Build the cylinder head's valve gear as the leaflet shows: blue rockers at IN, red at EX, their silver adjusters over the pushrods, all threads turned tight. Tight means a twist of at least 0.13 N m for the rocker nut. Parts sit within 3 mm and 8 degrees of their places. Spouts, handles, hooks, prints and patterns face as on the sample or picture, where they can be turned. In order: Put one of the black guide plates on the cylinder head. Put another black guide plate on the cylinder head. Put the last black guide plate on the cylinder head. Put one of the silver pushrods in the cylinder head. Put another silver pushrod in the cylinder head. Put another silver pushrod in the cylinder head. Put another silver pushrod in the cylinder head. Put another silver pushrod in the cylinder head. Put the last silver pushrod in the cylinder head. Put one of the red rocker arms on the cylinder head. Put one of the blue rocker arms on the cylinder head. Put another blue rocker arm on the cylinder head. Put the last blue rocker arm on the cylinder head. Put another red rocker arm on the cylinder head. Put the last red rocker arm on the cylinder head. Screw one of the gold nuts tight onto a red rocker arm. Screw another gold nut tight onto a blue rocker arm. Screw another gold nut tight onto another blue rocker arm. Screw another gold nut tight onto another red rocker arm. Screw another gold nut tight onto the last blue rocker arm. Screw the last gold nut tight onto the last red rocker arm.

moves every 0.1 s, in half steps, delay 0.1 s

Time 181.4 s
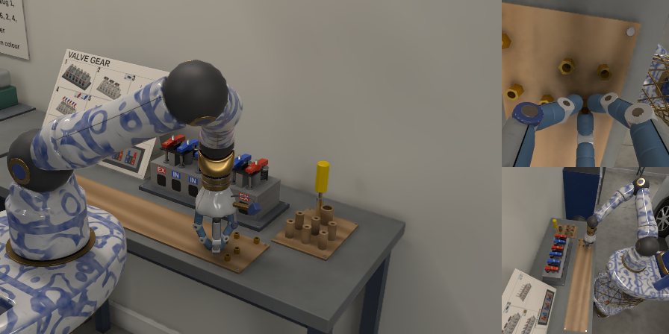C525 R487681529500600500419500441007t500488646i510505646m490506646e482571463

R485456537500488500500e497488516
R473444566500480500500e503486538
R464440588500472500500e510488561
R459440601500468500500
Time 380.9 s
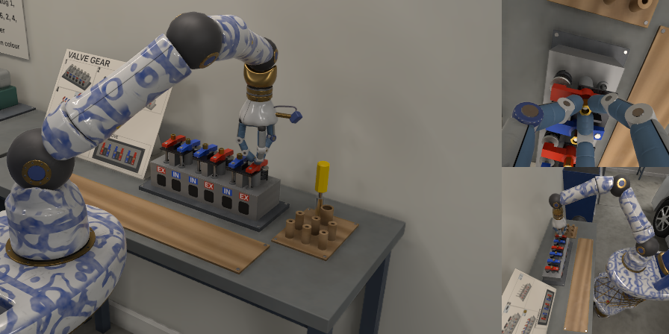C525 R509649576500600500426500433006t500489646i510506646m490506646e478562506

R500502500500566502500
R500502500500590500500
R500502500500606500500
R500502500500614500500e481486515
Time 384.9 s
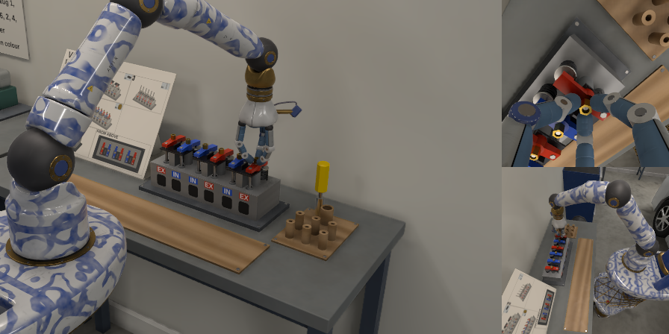C525 R510649576500600499486499401013t500485647i512508647m487507647e450551533

R500500498500392500500i502500499
R500498500500390500500m499501500
R500498500500390500500
R500500500500388500500i501500500
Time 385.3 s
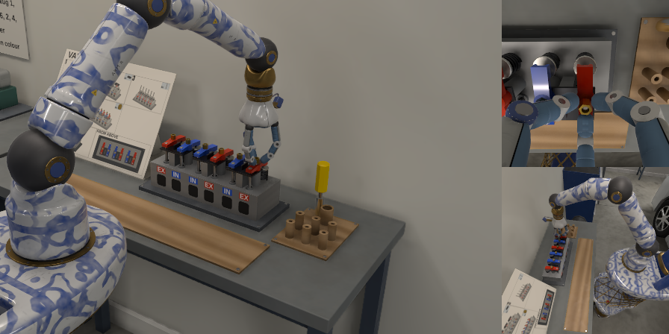C525 R510649576500600499565499424016t500484647i514508646m486508647e454551528

R500500500500392500500
R500500500500390500500
R500500500500388500500
R502500498500388502500e524504478
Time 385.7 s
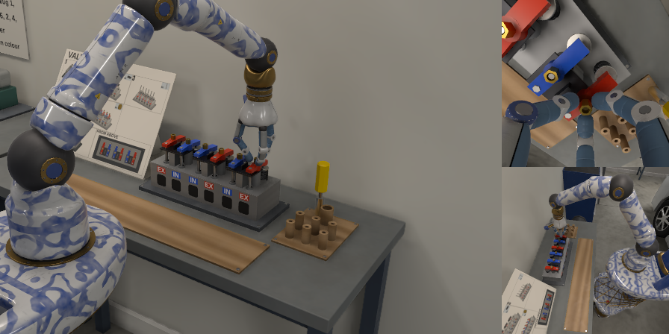C525 R510649576500600499600500498017t500484647i515508646m486508647e457551524

R500500500500390502500
R500500500500390500500
R500500500500390500500
R500498500500390500500
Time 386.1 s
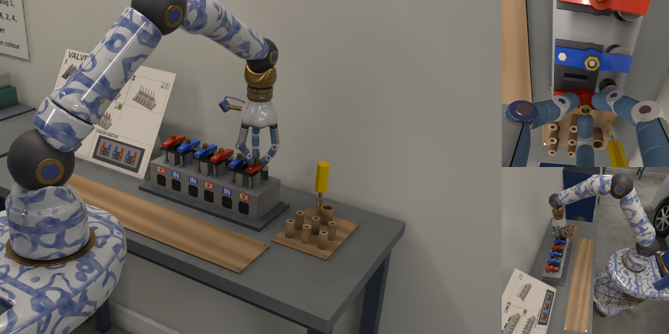C525 R510649576500600499567500574017t500484647i515508646m486508647e462552520

R500498500500392500500e522508477
R498500500500390500500
R500500500500390500500
R500500500500388500500
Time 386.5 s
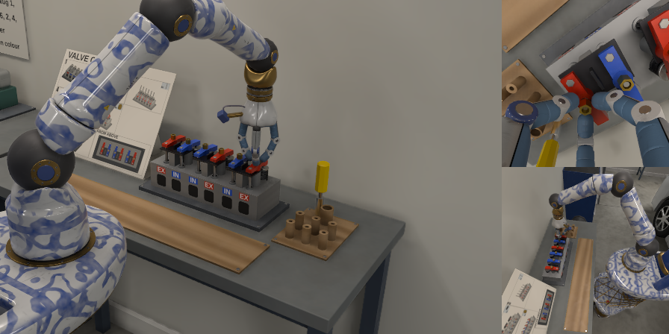C525 R510649576500600500489500599017t500484647i515508646m486508647e466553515

R500500500500390500500
R500500500500392500500
R500500500500394500500
R500500500500406500500
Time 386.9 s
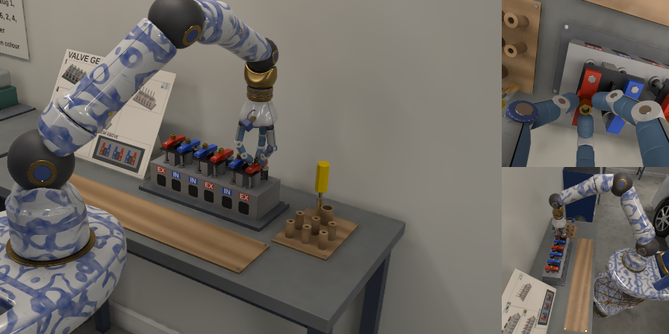C525 R509649576500600500419500558017t500484647i515508646m486508647e471556512

R500500500500426500500e519512485
R500500500500460500500
R500500498500486500500
hold
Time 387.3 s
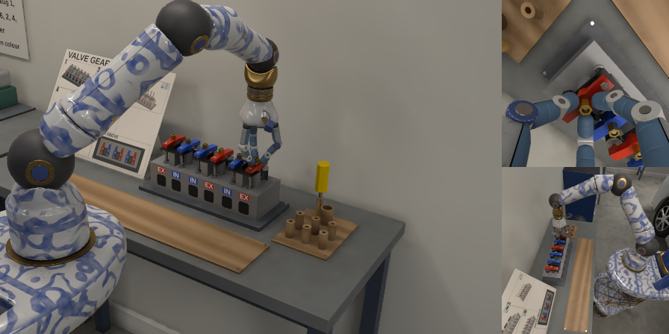C525 R509649576500600500403500526017t500484647i515508646m486508647e473557510

hold
R500500500500502500500t500503500i498499501m503498500
R500500500500508500500t500505500i496498501m505497500
R500500500500534500500t500505500i496498500
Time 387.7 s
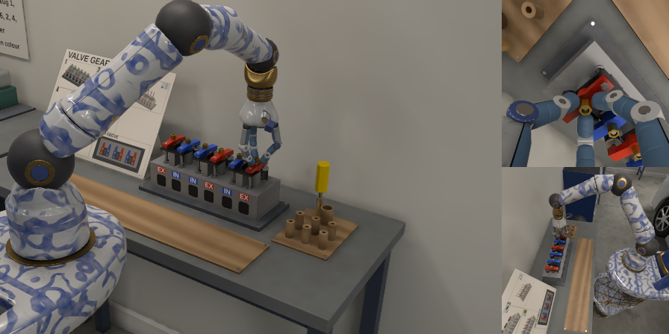C525 R509649576500600500404500528013t500486647i514507647m488507647e473557510

R500500500500562500500t500505500i495497500m505497500
R498500500500586500500t500499500m501499499
R498500500500602500500t500504498i494497497m506496496
R500500500500608500500t500509495i489494493m511493493
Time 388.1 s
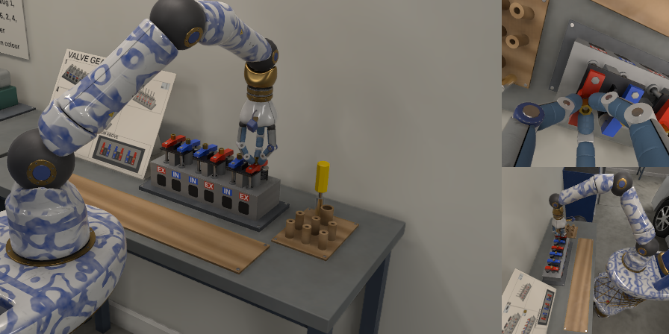C525 R509649576500600500438500579009t500487647i511506648m489507647e469555513

R500500500500610500500t500512494i486493491m515491491
R500500500500610500500
R500498500500610500500e485494515
R500498500500612500500
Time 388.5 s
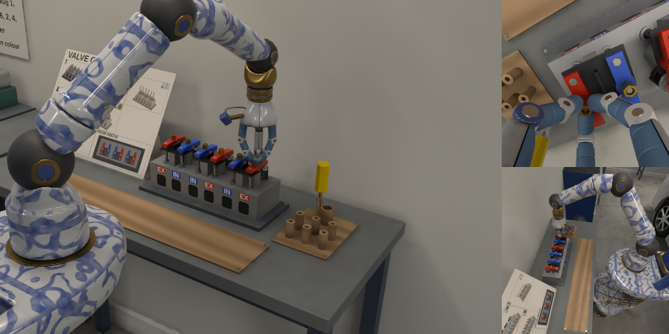C525 R509649576500600499518501598007t500489646i510505647m490506647e465553517

R500498500500610500500
R500498500500610500500
R500498500500612500500
R500498500500610500500
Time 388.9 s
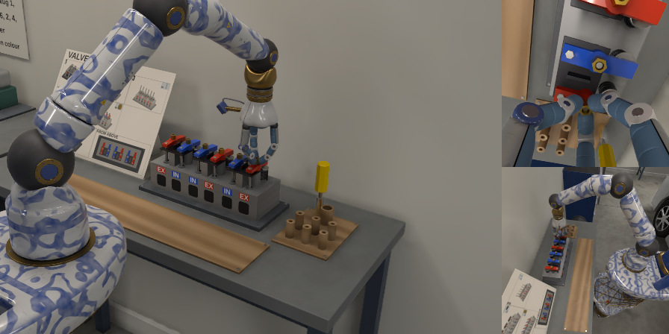C525 R510649576500600499586501551007t500489646i510505647m490506647e461552521

R500498500500610500500
R500498500500610500500
R500498500500610498500
R500498500500608498500
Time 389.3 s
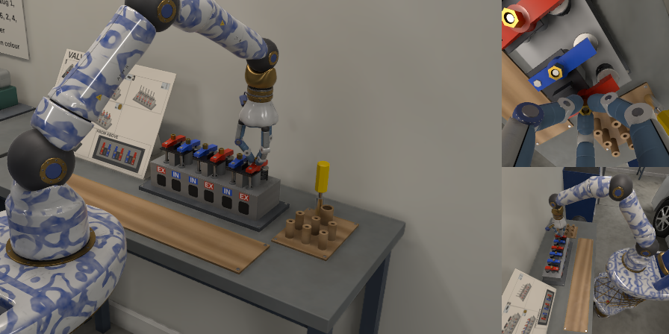C525 R510649576500600499595500468007t500489646i510505647m490506647e456551526

R500498500500610500500
R500498500500610500500e487500513
R500498498500610500500
R500498498500608500500
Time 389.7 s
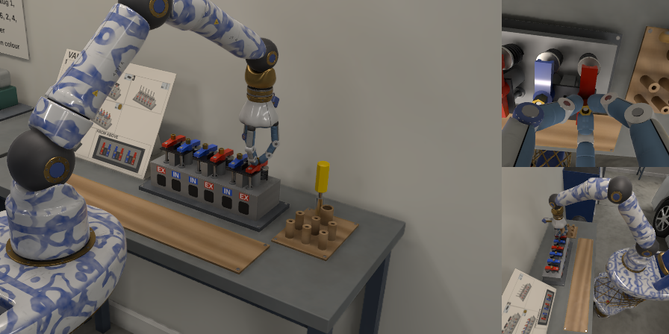C525 R510649576500600499539500408007t500489646i510505647m490506647e453551529

R500498500500610500500
R500498500500610500500
R500498500500608500500t500511494m513491492
R500498500500594500500
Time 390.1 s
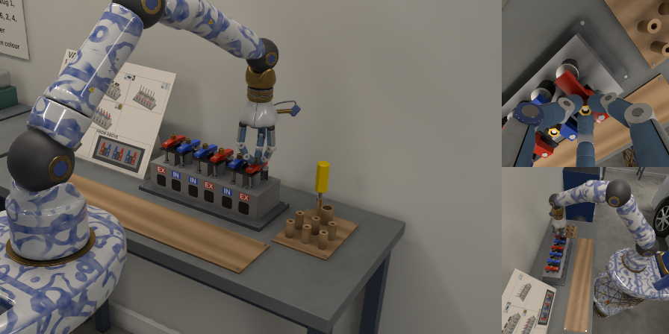C525 R510649576500600500457500410007t500489646i510505647m490506647e449552534

R500498500498572500500
R500498500498542500500
hold
Rt500507497i491495495m509493495
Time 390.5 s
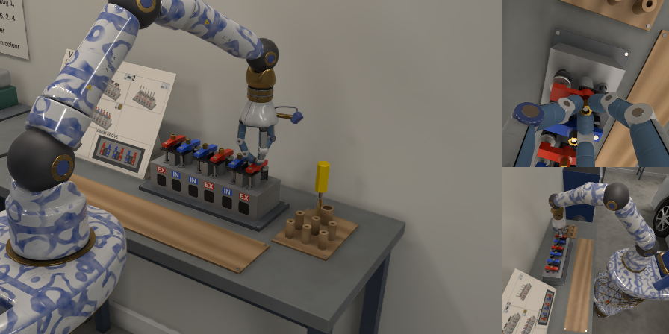C525 R510649576500600499428499430007t500489646i510506647m490506647e447553536

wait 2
Rt500508496
Rt500504498i496497497m505497497
R500498500500496500500t500500499i499500500m501500500
R500500500500478500500t500499500i501500500m499500500
R500500500500452500500t500498500i501501500m499501500
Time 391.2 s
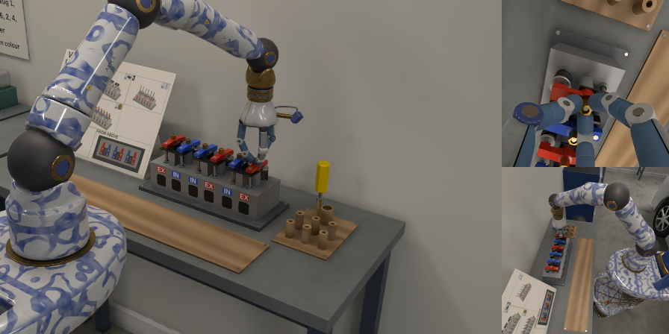C525 R510649576500600499431499427009t500487647i511506647m489506647e448553536

R500500500500424500500t500498500i502501499m498501499
R500500500500402500500t500497500i502501500m497502500
R500500498500392500500i503501500m497502500
R500498498500388500500t500498500e522494473
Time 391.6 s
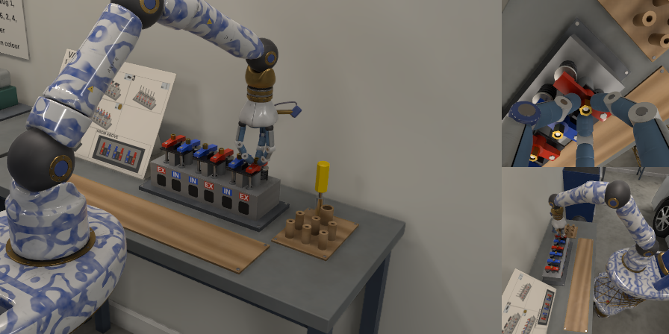C525 R510649576500600499487499401015t500485647i513508647m486507647e450552533

R500498500500386500500
R500500500502388500500
R500500500500388500500
R500500498500388500500m501500500
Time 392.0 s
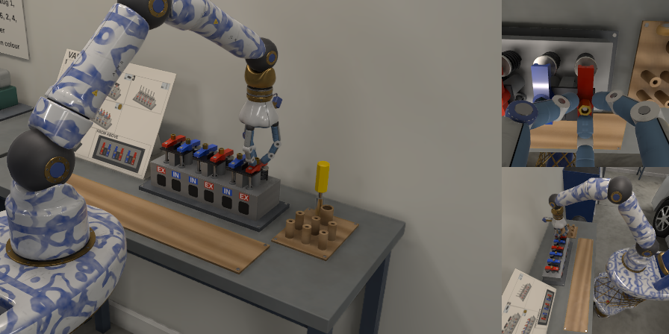C525 R510649576500600499567499426018t500483647i515508647m485509647e455551527

R500500498500388502500
R500500500500386502500
R500500500500388500500
R500500500500386500500
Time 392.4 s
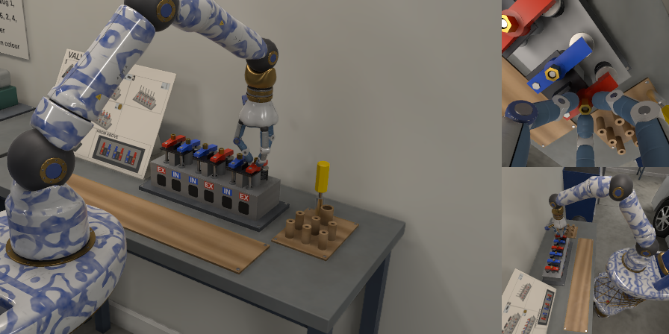C525 R510649576500600499600500504018t500483647i515508647m485509647e459551523

R500498500500388500500e522504477
R500500500500390500500
R500500498500390500500
R500500500500386500500
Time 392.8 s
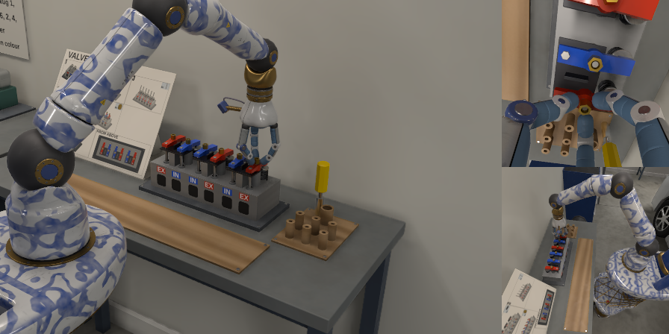C525 R510649576500600500562500579017t500483647i515508647m486509647e463552519

R500500500500388500500
R500500500500388500500
R498500500498388500500e524512480
R500500500498386500500
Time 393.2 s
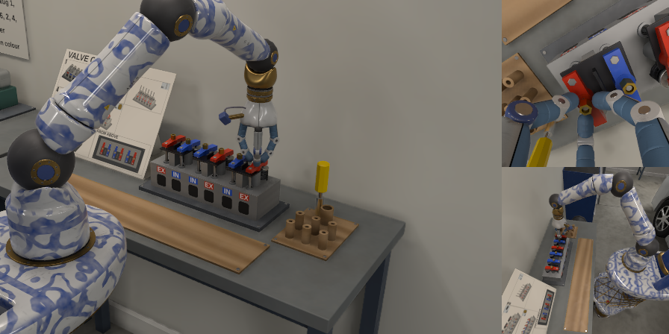C525 R510649576500600500480500598017t500483647i515508647m486509647e468554515

R500500500500388500500
R500498500500388500500
R500500498500396500500
R500500500500414500500
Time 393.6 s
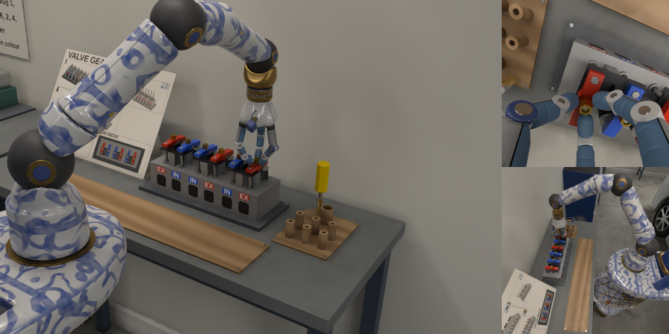C525 R509649576500600499413501549017t500483647i515508647m486509647e472557511

R500500500500442500500
R500500500500474500500
hold
hold
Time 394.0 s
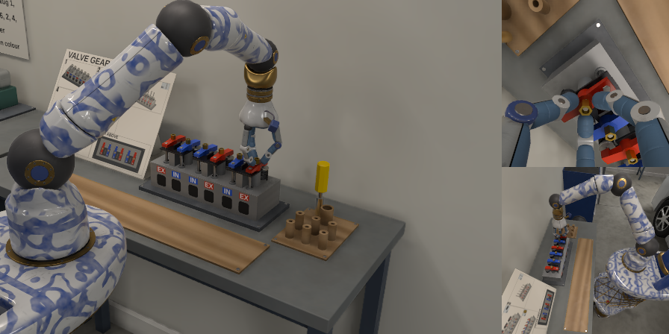C525 R510649576500600500401500515017t500483647i515508647m486509647e473558509

Rt500503500i497498500m503498500
R498500500500506500500t500505500i495497500m505497500
R498500500500532500500t500505500m506497499
R500498500500564500500t500505500i494497499m506497499
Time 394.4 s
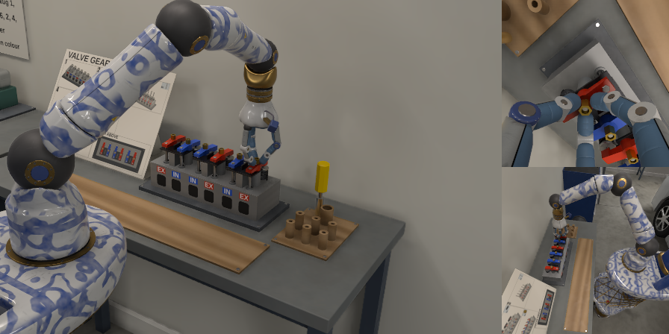C525 R509649576500600500403500525010t500487647i512506647m489507647e473557510

R500500500500590500500t500500499i497498499m501499499
R500500500500606500500t500505497i494497496m506495496e485490513
R500500500500612500500t500509495i489494493m511492493
R500500500500612500500t500512494i485493491m515490491
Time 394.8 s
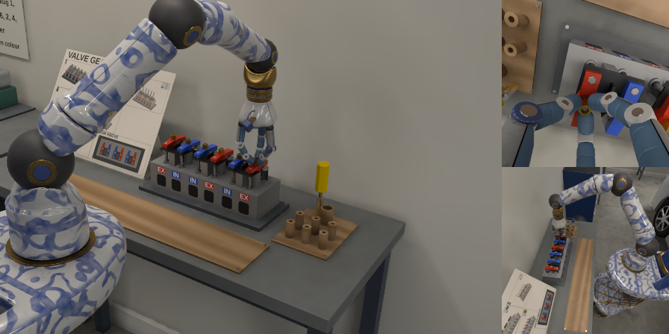C525 R509649576500600499448501585008t500488646i510505647m490506647e469555513

R500498500500612500500
R500498500500612500500
R500498500500612500500
R500498500500612500500
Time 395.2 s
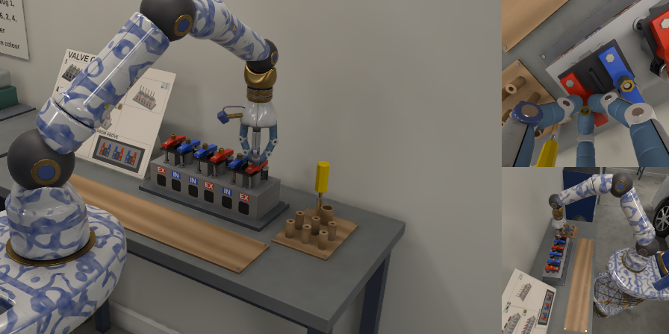C525 R510649576500600499531501595007t500488646i510505646m490506647e464553518

R500498500500614500500
R500498498500614500500
R500498500500614500500
R500498500500612500500e485496513
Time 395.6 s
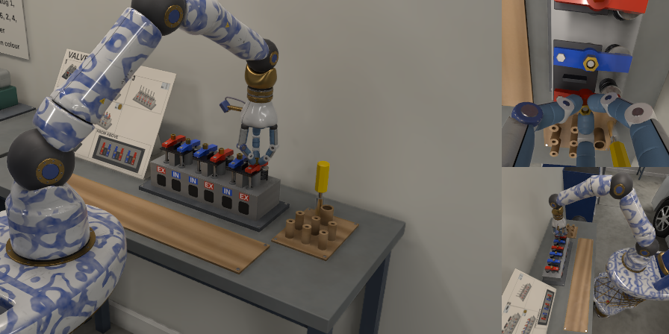C525 R510649576500600499593501536007t500488646i510505646m490506647e460552523

R500498500500612498500
R500498500500614498500
R498498500500612500500
R500498500502614500500t500510495i487494493m512490492
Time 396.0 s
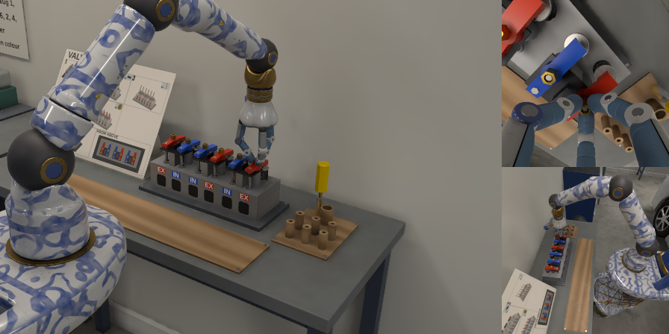C525 R510649576500600499588500452007t500488646i510505646m491507647e456551527

R500498500500612500500t500511495i486493492m513489491
R500498500500612500500
R500500500500612500500
R500500500500614498500
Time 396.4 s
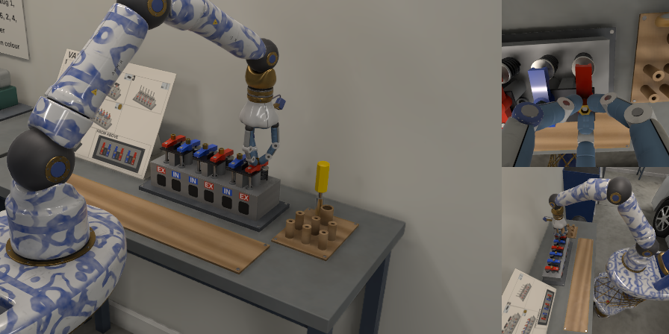C525 R510649576500600499520499402007t500488647i510505646m490506647e452551531

R500498500500612498500
R500498500500612500500e485504515
R500500502500596500500
R500500500500576500500
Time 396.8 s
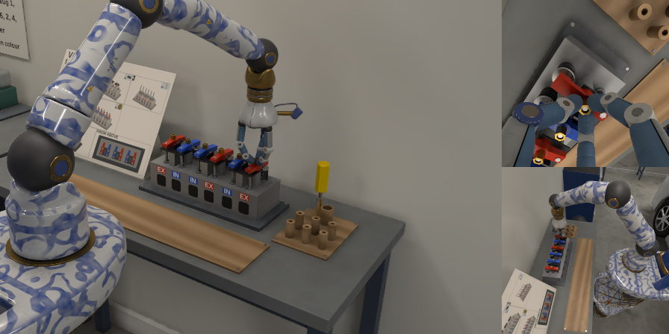C525 R510649576500600499442499418007t500488647i510505647m491506647e448552535

R500500500500542500500
hold
Rt500508496i490496495m508491494
R500500500500500500500
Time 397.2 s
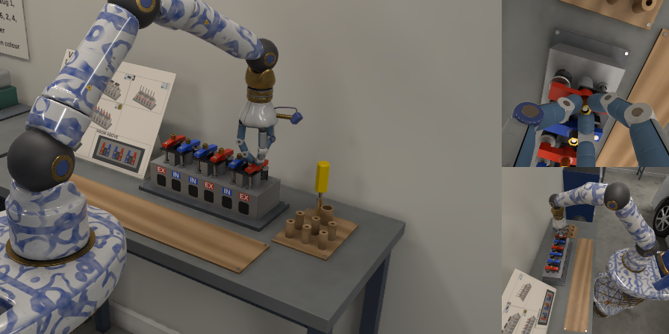C525 R510649576500600499428499430007t500488647i510505647m491506647e447552536

Rt500506497i492497496m506493496
R500500500500498500500t500502499i497499499m502498499
R500500500500490500500t500499500i501500500m500501500
R500500500500466500500t500499500m499501500
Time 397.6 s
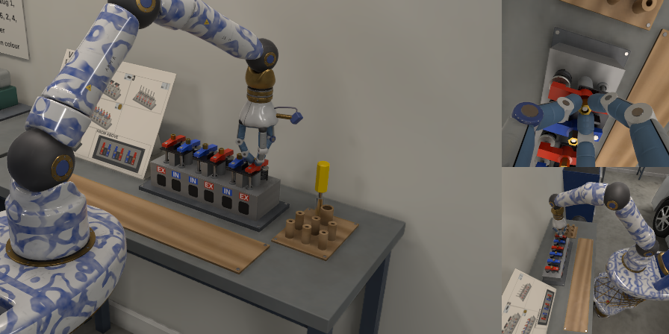C525 R510649576500600499430499428009t500487647i511506647m490507647e448552536

R500500500500438500500t500498500i502501500m499501500
R500500500500412498500t500498500i502501500m498501500
R500500500500396500500t500497500i504501500m497502500
R500500500500388500500i503501499
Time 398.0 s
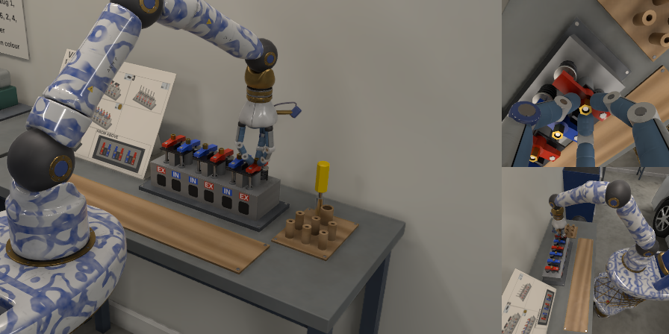C525 R510649576500600499486499401014t500484647i513508647m488508647e450552533

R502500500500388500500
R500498500500388500500m499501500e522496475
R500498500500386500500
R500500498500386500500
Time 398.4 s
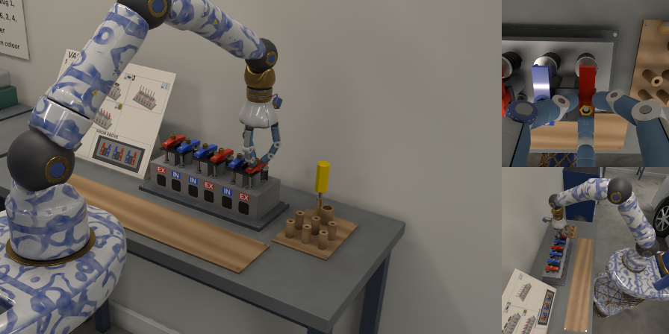C525 R510649576500600499567499426018t500483647i515508646m486509647e454551528

R500500500500388500500i499500501
R500500500500388502500
R500500500500386502500i499500500
R500500500500388500500m500499500
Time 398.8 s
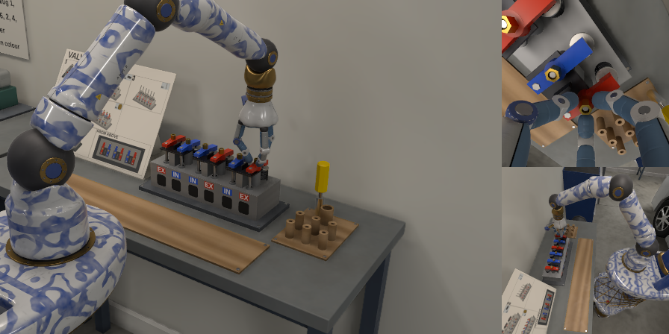C525 R510649576500600499600500503018t500483647i515508647m486509647e458551524

R500500500500388500500
R500500500500388500500e524506478
R500500500500388500500
R500498500500386500500
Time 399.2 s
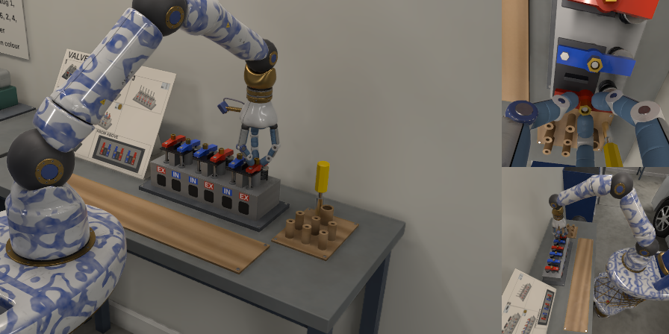C525 R510650576500600499562500578017t500483647i514508646m486508647e463552519

R500498500500388502500
R500500500500388502500
R500500500500388500500
R500500500500386498500
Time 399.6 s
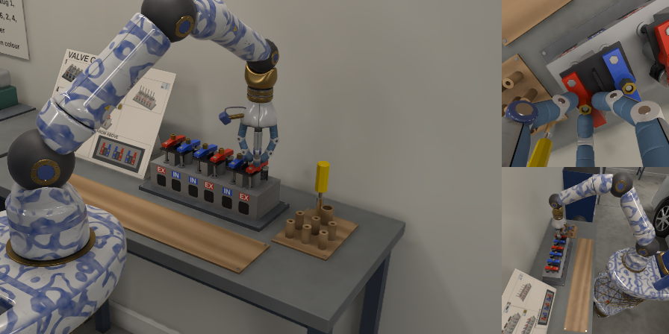C525 R510649576500600500480500598017t500483647i514508646m486508647e467554515

R498500500500388500500e524514478
R498500500500388500500
R502500500500392500500
R500500500498404500500
